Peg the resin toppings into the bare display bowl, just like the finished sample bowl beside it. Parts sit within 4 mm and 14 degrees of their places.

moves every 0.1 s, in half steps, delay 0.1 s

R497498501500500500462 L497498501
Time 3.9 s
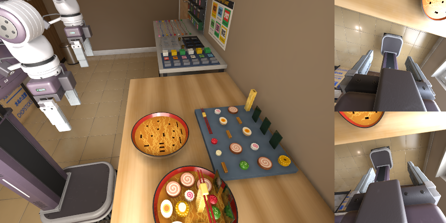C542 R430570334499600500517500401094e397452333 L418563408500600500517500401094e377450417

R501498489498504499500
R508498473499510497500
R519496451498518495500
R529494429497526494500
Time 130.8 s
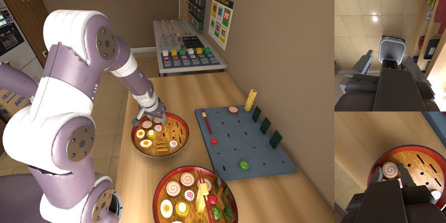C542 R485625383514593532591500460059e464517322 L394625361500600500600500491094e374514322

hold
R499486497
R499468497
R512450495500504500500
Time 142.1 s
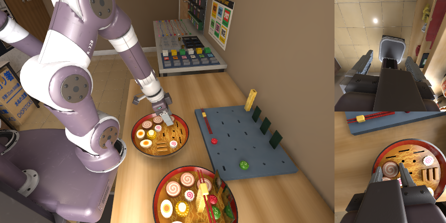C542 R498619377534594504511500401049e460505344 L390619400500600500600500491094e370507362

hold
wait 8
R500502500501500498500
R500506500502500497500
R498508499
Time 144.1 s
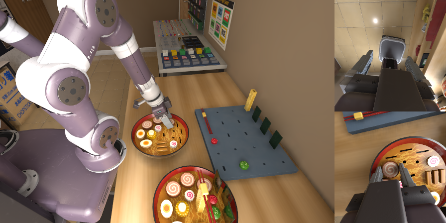C542 R498624378536593504511500401049e461510346 L390619400500600500600500491094e370507362

hold
hold
R500500500500500500500
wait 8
R500498500500500500510
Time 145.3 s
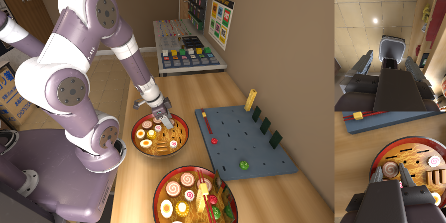C542 R498625378536593504511500401049e461510346 L390619400500600500600500491094e370507362

R500498500500500500507
hold
hold
R497492496
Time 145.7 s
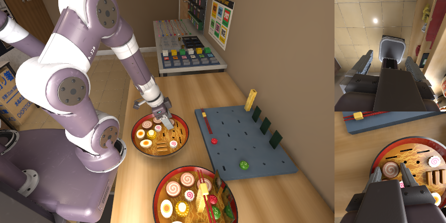C542 R498625378536593504511500401056e461510346 L390619400500600500600500491094e370507362

R497476496502500501500
R505458496501502503500
R518444489502510505500
R535446483502518508486
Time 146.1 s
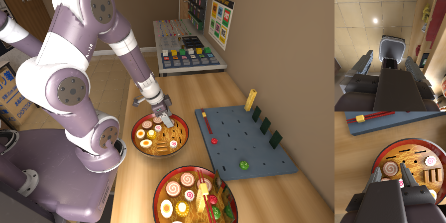C542 R499618377535594504509501400056e460504342 L390619400500600500600500491094e370507362

R554462478502526513500
R566480473503530515500e542484507 Le500502500
R571492471503532515500
R571502471504534514500
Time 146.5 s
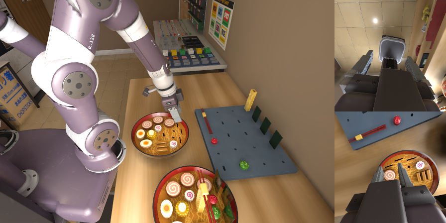C542 R511611373526597501489503401042e468500342 L390619401500600500600500491094e370507362

R570510470504534514500
R570516470506534515500
R569520472506534515500
R570526473504534514500
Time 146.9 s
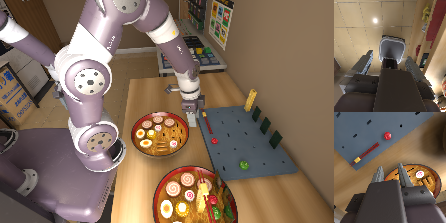C542 R524614367515599499467504406042e478503343 L390619400500600500600500491094e370507362

R571534471504532514500
R566542473504530514500
R556552479503528511500
R538554485502520505500
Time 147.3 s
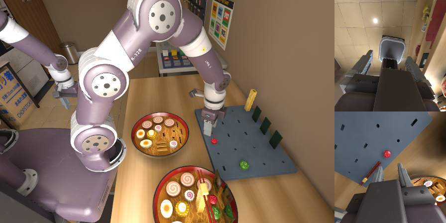C542 R541623361502600500442501418042e499516343 L390619400500600500600500491094e370507362

R517544491
R502528497500502500500
R498512499
hold
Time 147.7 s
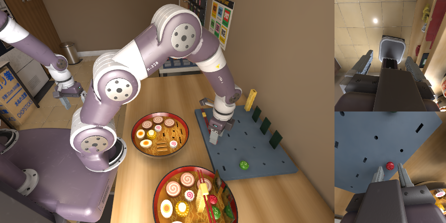C542 R545631360500600500437500422042e503520344 L390619400500600500600500491094e370507362

hold
hold
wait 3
R498510499e500514500 Le496508491
R498524499
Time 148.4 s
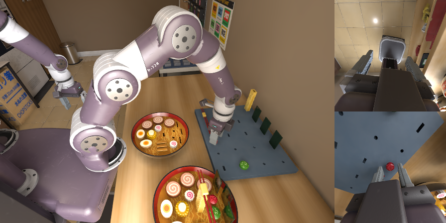C542 R545631360500600500437500422042e503521344 L390619400500600500600500491094e370507362

R498524499
R500516500
R498510499
hold
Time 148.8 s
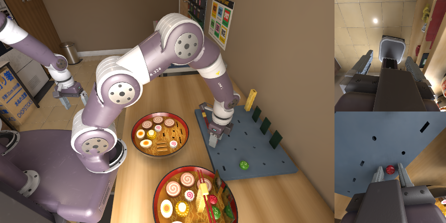C542 R545636360500600500437500422042e505524345 L390619400500600500600500491094e369508361

hold
R498496499500500500460
R498498499500500500460
R498498499501500498460
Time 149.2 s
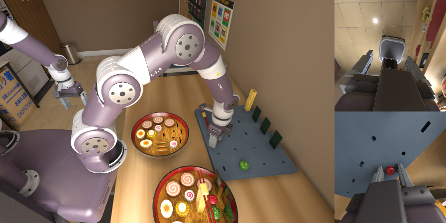C542 R545637360500600500437500422040e505525345 L390619400500600500600500491094e369508361

hold
R498496499
R498480499
R496458500
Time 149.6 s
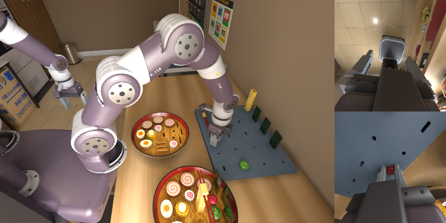C542 R545636360500600500437500422024e504523344 L390619400500600500600500491094e369508361

R481434501
R464422503
R439428507499500502500
R418444511
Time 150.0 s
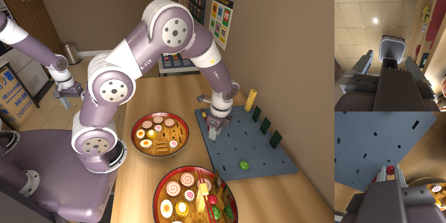C542 R542624361501600501437501422024e497516343 L390619400500600500600500491094e369508361

R403462514
R395476515
R393488515
R395498515
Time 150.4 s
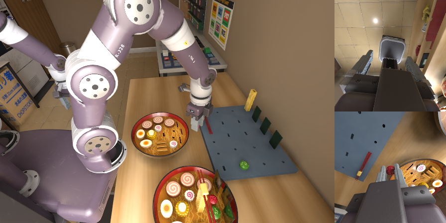C542 R522615364501600500437501422024e481506341 L390619400500600500600500491094e369508361

R412508510
R434516507
R465524505
R487526502
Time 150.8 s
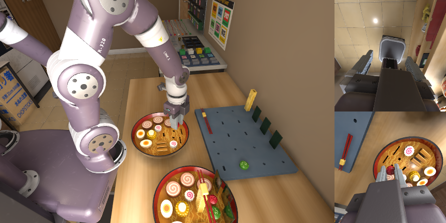C542 R503617366501600500437500422024e471503341 L390619400500600500600500491094e369508361

R498516499
hold
R498498499
hold
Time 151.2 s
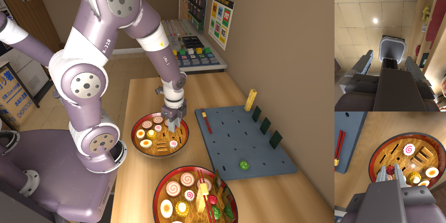C542 R502621366500600500437500422024e473504343 L390619400500600500600500491094e369508361

hold
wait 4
R498500499
R499504502
R501508503498500499500
